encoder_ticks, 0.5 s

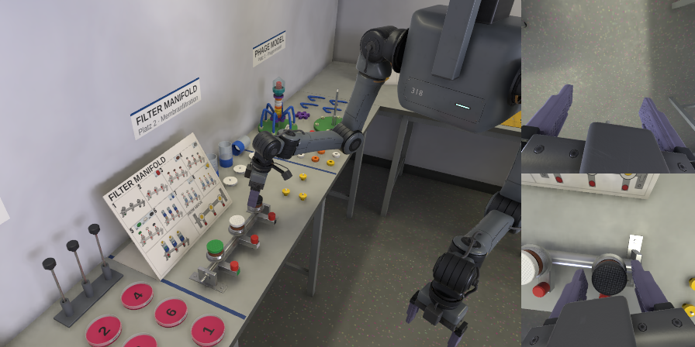R joints 3 8 8 105 -4 -100 47, 463 -365 115, 13 -16 -98, -77 -63 0, 62. L joints 1 1 2 100 6 -101 -8, 438 275 61, 0 0 -100, 0 -100 0, 94. Torso joints 524. Base. Camera 1116 437 904, -54 -63 -56, -76 65 0
2079,2135,2143,3243,1997,907,2580,62,2062,2061,2072,3188,2112,893,1960,94,524,0,0,2048

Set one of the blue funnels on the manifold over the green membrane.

2061,2124,2240,3332,2001,840,2510,71,2062,2061,2072,3188,2112,893,1960,94,524,0,0,2048
